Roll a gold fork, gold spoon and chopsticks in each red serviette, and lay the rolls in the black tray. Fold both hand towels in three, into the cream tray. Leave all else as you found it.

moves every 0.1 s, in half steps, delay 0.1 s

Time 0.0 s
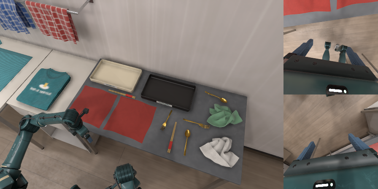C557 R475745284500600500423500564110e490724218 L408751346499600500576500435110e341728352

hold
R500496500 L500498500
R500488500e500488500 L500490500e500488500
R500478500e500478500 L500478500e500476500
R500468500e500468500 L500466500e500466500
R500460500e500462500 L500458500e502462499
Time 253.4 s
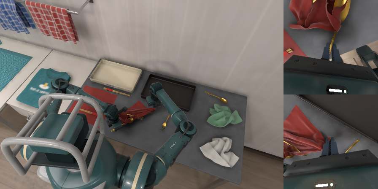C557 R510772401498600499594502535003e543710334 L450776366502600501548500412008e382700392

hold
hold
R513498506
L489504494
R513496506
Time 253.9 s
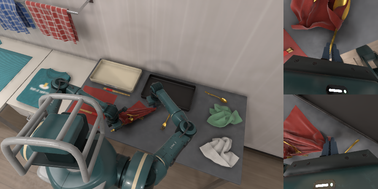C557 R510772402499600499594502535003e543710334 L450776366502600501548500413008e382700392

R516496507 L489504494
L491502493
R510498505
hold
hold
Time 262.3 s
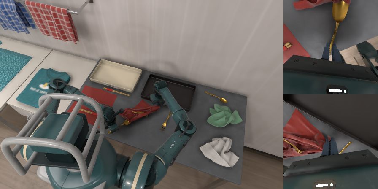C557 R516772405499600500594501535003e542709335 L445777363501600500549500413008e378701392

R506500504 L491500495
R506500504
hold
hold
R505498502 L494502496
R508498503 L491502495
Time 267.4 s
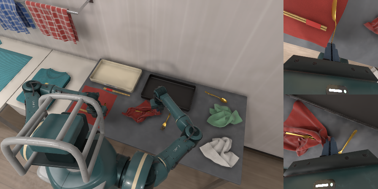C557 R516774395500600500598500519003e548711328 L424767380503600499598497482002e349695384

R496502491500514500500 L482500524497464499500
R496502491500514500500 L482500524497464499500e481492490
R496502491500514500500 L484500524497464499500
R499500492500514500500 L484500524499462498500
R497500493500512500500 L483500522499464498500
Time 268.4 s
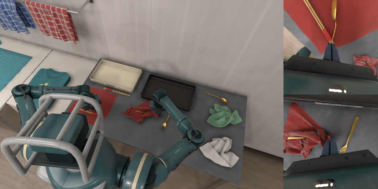C557 R515774391500600500600500493003e550712324 L414768393507600498585495553002e339695378

R498500494500508500500 L487502520497466497500
R499502496500508500500 L486502518495468498500
R499502496500506500500 L485500517496470500500
R499500498500504500500 L488500518497470499500
R499500498500504500500 L489502515497470497500
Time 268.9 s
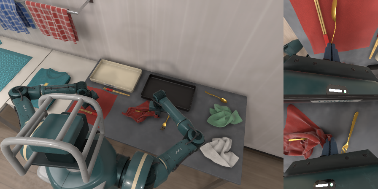C557 R514775389500600500599500486003e551713324 L410768398510599497565496576002e336696375

L489504515495470498500e491492495
L489514515495472498500
L491524514497474497500
L491534510497474497500
L494534511497478497500
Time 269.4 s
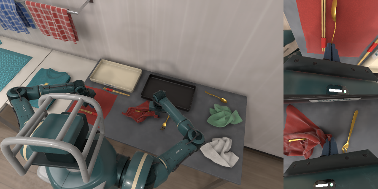C557 R514775389500600500599500484003e551713324 L408771402513599495544498590002e335696374

L496522506497488499500
hold
hold
hold
L500502500491500504500
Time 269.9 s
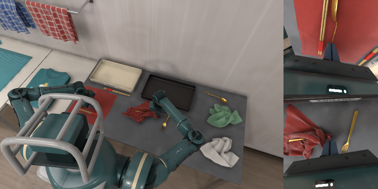C557 R514775389500600500599500485003e551713324 L407776403514599495534499594002e335698374

L502502499481502507500
L502502499478502511500
L500502500475502512500
L499504498473502513500
L500504500471502514500
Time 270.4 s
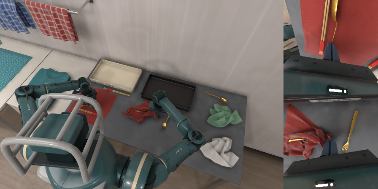C557 R514775389500600500599500485003e551713324 L407777403505596474535523591002e343699380

L500504500471504514500
L500502500471504514500
L499502498474502515500
L499502498475502514500
L500504500480502510500
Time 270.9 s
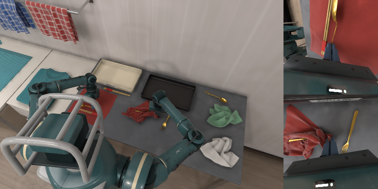C557 R514775389500600500599500485003e551713324 L407778403492586449532550580002e356703386

L500502500486502508500
L500500500491500506500
L500500500496500501500
hold
hold
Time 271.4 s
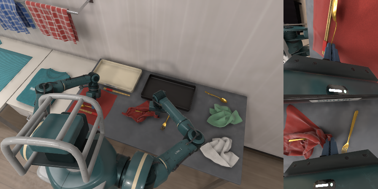C557 R514775389500600500599500485003e551713324 L407778403489581443531557576002e361705388

L500498500509500496500
L500496500521500494500e467480493
L500496500527498492500
L501496502529498491500
L501494502531498490500
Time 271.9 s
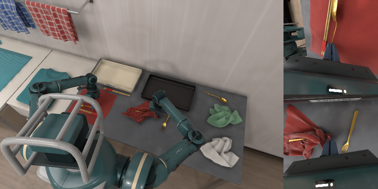C557 R514775389500600500599500485003e551713324 L407777403494591459533541585002e352701385

L501494502532498488500
L499494503534498487500
L498494501534498489500
L500496500532498489500
L500500500530498488500
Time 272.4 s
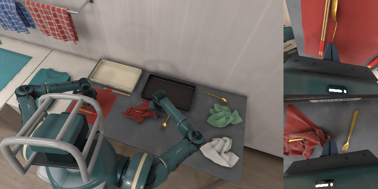C557 R514775389500600500599500485003e551713324 L407776403504599486534511593002e341698379

L500502500532498489500
L500502500534498489500
L500504500534500489500
L497506499534498489500e470498473
L498506501534498487500
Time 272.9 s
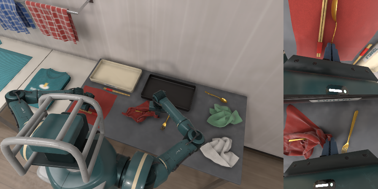C557 R514775389500600500599500485003e551713324 L407776403515597518533478592002e332698372

L500506500534498487500
L500508500532498489500
L500508500529500491500
L500506500524500490500
L500504500520500492500
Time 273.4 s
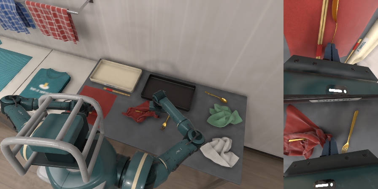C557 R514775389500600500599500485003e551713324 L407778403524586545528449581002e326700365

Le493514488
hold
hold
hold
L502502506
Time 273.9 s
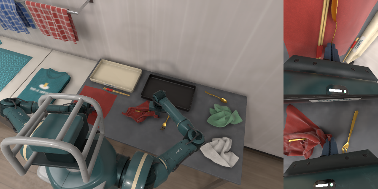C557 R514775389500600500599500485003e551713324 L407778403526582551526443578002e325703363

L504504511502500499506
L504502509
L502498506500500500511
hold
L501498502
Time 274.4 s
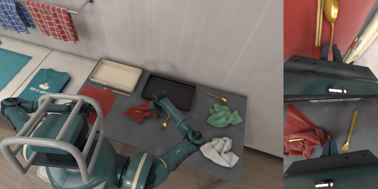C557 R514775389500600500599500485003e551713324 L408778405526581552526442578014e325703364

hold
L498498501
hold
L500500500
L500498500
L498490494496500501500
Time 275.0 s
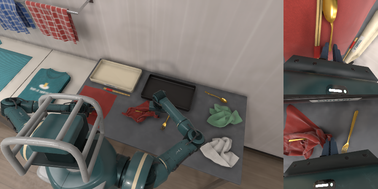C557 R514775389500600500599500485003e551713324 L407778405526582552526442578014e325703364

L497478488493500503504
L496472484488500503500
L495470483488500503500
L494474485489500504500
L496480491491500504503
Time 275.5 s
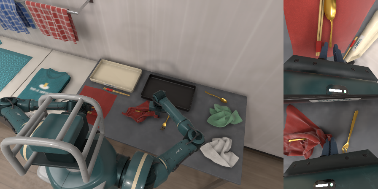C557 R514775389500600500599500485003e551713324 L406772402524586545527450582018e324700362

L500486496493502503500
L504492499493504505500
L504496500493504505500
L506496500495506504500
L508496499496508506500
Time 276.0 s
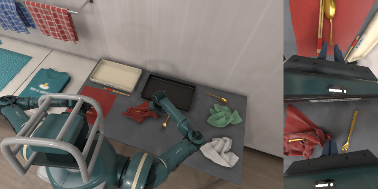C557 R514775389500600500599500485003e551713324 L407769401522590538531457584021e324698363

L511496500496510506503
L513496499497512508500
L514496499497512508500
L516496498497514508500
L519496499497516508500
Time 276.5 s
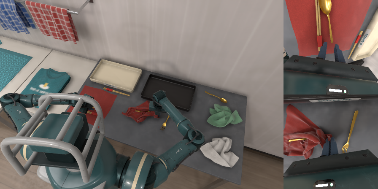C557 R514775389500600500599500485003e551713324 L411768400520593532545463581024e328698368

L519496499499518509500
L521496498499520509503
L523498498497522510500
L525496497497522510500
L525496497499524509500
